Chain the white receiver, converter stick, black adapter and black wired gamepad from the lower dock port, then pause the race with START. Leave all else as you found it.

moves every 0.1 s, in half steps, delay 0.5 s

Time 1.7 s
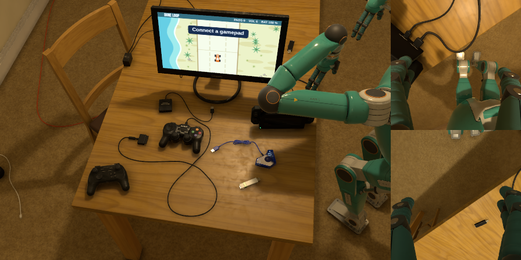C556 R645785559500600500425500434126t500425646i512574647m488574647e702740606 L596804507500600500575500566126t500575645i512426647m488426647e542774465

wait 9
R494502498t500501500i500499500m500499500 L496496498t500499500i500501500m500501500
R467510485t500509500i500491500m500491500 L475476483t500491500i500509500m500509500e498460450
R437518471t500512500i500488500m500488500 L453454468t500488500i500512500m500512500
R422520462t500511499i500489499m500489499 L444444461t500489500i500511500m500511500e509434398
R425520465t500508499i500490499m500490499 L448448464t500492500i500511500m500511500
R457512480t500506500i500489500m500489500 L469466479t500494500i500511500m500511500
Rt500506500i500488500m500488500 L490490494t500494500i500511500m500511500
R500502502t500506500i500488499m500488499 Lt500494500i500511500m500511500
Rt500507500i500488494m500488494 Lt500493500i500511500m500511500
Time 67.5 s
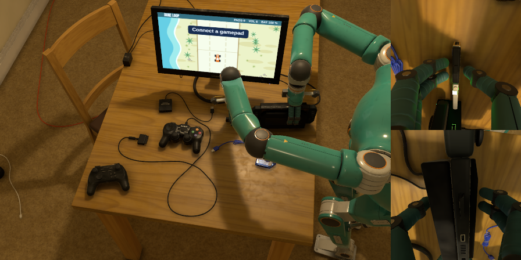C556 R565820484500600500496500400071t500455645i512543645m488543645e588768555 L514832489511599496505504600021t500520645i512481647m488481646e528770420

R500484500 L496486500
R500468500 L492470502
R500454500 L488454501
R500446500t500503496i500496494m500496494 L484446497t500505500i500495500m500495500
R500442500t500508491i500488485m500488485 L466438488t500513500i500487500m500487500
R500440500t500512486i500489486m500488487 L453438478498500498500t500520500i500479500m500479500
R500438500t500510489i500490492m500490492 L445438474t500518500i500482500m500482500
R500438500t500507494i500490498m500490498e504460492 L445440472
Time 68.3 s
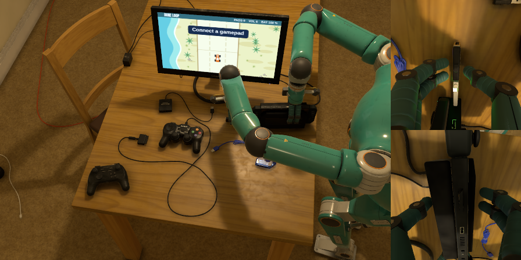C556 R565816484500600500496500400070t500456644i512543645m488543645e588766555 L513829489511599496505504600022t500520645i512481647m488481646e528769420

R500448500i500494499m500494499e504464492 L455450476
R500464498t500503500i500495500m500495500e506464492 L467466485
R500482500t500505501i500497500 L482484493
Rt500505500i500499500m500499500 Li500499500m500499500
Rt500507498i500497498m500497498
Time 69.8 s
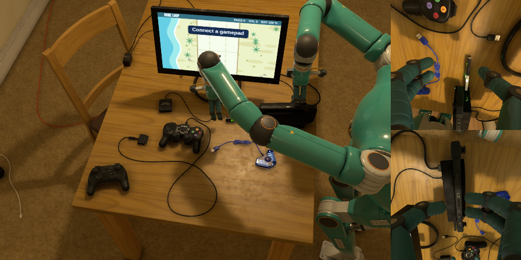C556 R567792483500600499495499400025t500478629i512520630m488520630e593750551 L497805481512599495506505600068t500543645i512458647m488458646e531757422

B479522483
B486515488
B493507494
B498503498
B499503498
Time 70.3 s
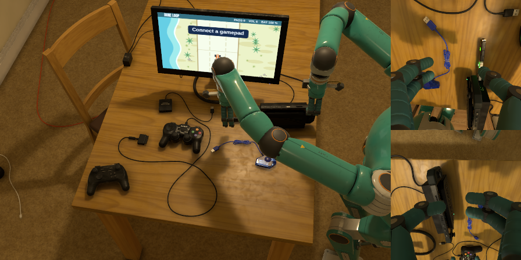C556 R578792468500600500486500401026t500477629i512521630m488521630e609750534 L509805472511599494515504599068t500543645i512458647m488458646e537757411

B496507496
B493512493
R500498496 B491517490
B489520488
B487523486
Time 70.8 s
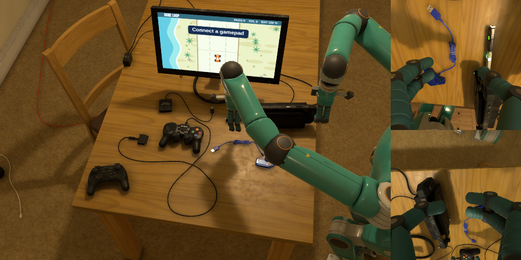C556 R583792462500600500482500402027t500477629i512521630m488521630e617750526 L514805468511599494519504598068t500543645i512458647m488458646e540757406

B485525484
B484528483
B483531482
B482533480
B481535478
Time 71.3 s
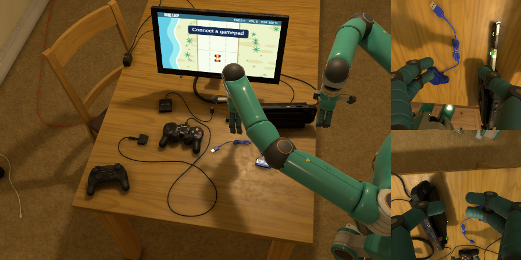C556 R584792456500600499479499402027t500477629i512521630m488521630e620750520 L515805465511599493522504598068t500543645i512458647m488458646e540757402

B481536478
B480537477
B479538477
B479539477
B479539477
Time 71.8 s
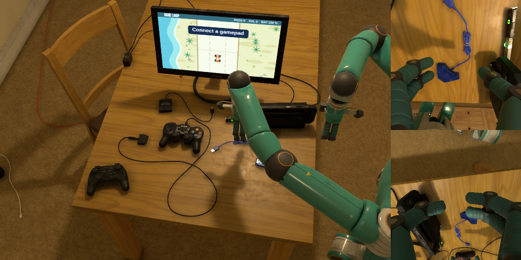C556 R587792443500600500473500404027t500477629i512521630m488521630e627750504 L519805456510599493528504596068t500543645i512458647m488458646e539757392

B480538477
B480536477
B481535478
L500500500 B482534480
B483532481
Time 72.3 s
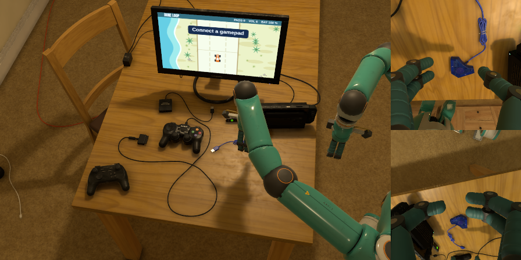C556 R589792427500600500465499406027t500477629i512521630m488521630e635750483 L522805446509599492536504593068t500543645i512458647m488458646e537757379

B484530482
B485527483
B486523485
B488520488
B491517490
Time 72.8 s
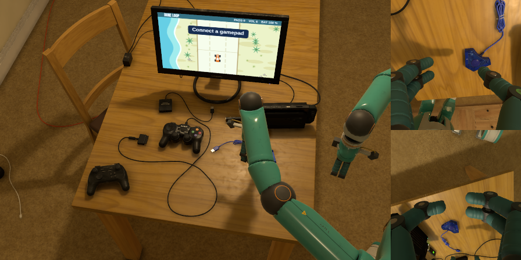C556 R590792409500600500457500410027t500477629i512521630m488521630e640750462 L525805434509599491544504590068t500543645i512458647m488458646e534757367

B493514492
B494510494
B496506496
hold
B500503498
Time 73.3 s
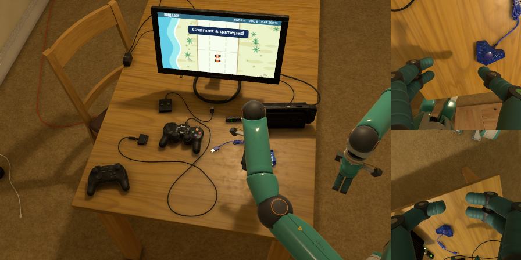C556 R590792397500600500451500413027t500477629i512521630m488521630e643750447 L526805425508599491550504587068t500543645i512458647m488458646e531757358

B501506497
B501511494
B501516492
B501520489
B501524487
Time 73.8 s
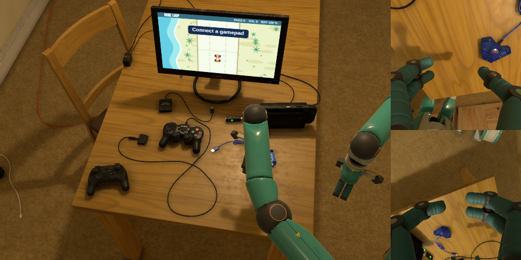C556 R589792392500600500449500414027t500477629i512521630m488521630e643750442 L527805423508599491551504586068t500543645i512458647m488458646e530757355

B501527485
B501530484
B502532483
B502534482
B503536481
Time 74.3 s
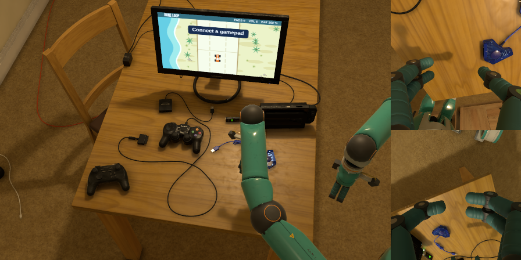C556 R587792391500600500448499415027t500477629i512521630m488521630e641750438 L525805422508599490553504585068t500543645i512458647m488458646e526757355

B503537480
B502537480
B502536480
B502536481
B502534481
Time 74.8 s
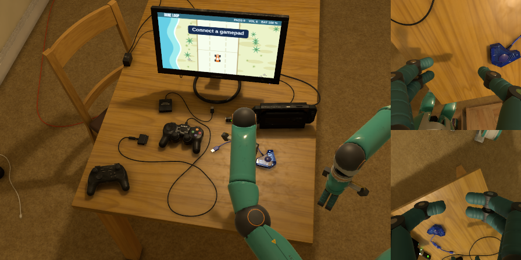C556 R577792384500600500442500419027t500477629i512521630m488521630e635750428 L517805419507599490559504581068t500543645i512458647m488458646e515757352

B502532482
B502530484
B502528486
B502524487
B501520489
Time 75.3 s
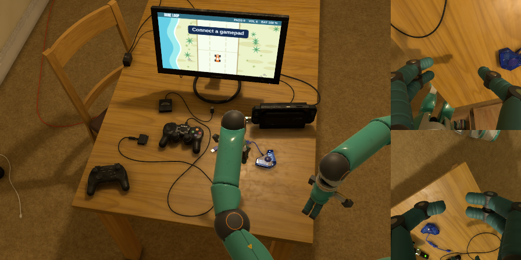C556 R566792377500600500436500423027t500477629i512521630m488521630e627750417 L509805417506599489565504576068t500543645i512458647m488458646e501757350

B501516491
B500511494
B500507496
hold
B502503498
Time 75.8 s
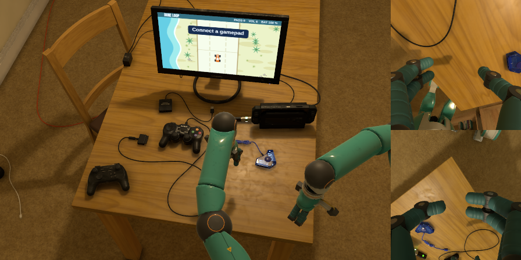C556 R557792372500600500431500427027t500477629i512521630m488521630e620750408 L502805416506599489569504572068t500543645i512458647m488458646e491757350

B504507496
B507513492
B510518489
B513522486
B515525484
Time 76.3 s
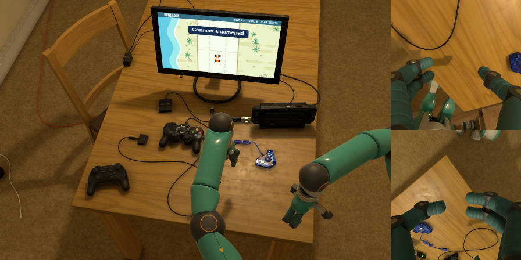C556 R554792371500600500430500429027t500477629i512521630m488521630e618750405 L500805416505599489571504570068t500543645i512458647m488458646e487757350

B517529482
B519532480
B520534478
B521535478
B521535478
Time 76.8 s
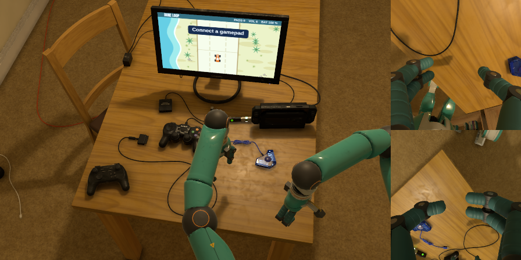C556 R548792373500600500428500431027t500477629i512521630m488521630e614750405 L496805419505599489573504568068t500543645i512458647m488458646e481757354

B521535477
B521535477
B520534479
B518531480
B517528482
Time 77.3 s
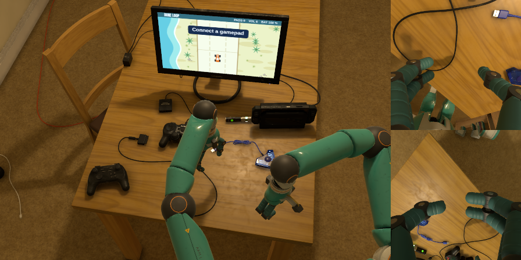C556 R536792377500600500423500436027t500477629i512521630m488521630e603750405 L488805427504599488578504563068t500543645i512458647m488458646e466757364

B515525484
B512521487
B509517489
B507512492
B504507495
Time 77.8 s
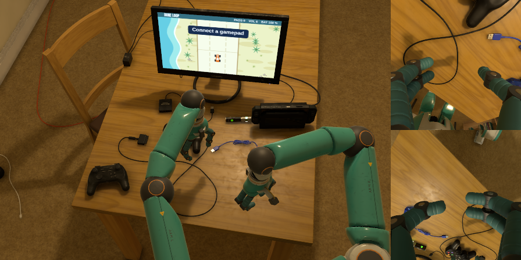C556 R522792384500600500418500443027t500477629i512521630m488521630e591750406 L478805438503599488583504556068t500543645i512458647m488458646e452757376

B502503498
B503503498
B507508495
B511513491
B516518487
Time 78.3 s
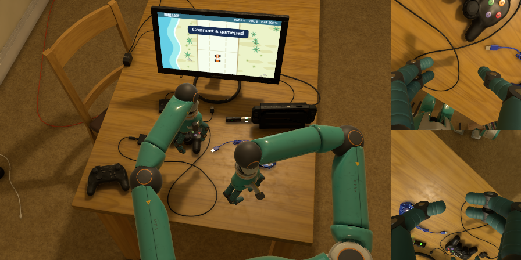C556 R514792389500600500415500448027t500477629i512521630m488521630e585750407 L473805445503599488586504551068t500543645i512458647m488458646e444757384

B520523484
B523526482
B525529480
B528532478
B530534476
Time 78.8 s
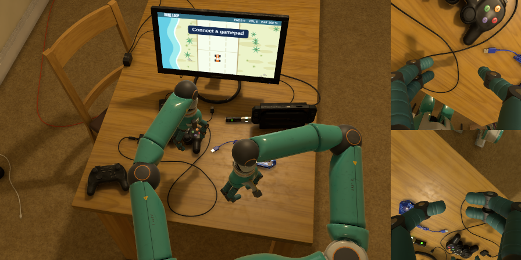C556 R512792391500600500414500449027t500477629i512521630m488521630e583750408 L472805448502599488587504550068t500543645i512458647m488458646e442757388

B531535475
B532535474
B532535474
B531534475
B529533477
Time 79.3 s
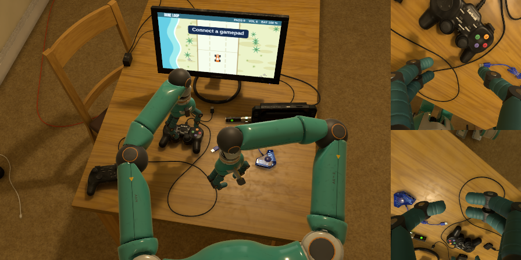C556 R502792402500600500410500456027t500477629i512521630m488521630e574750413 L466805461501599488590504543068t500543645i512458647m488458646e432757404

B528531478
B526529479
B522526482
B518522485
B515517488
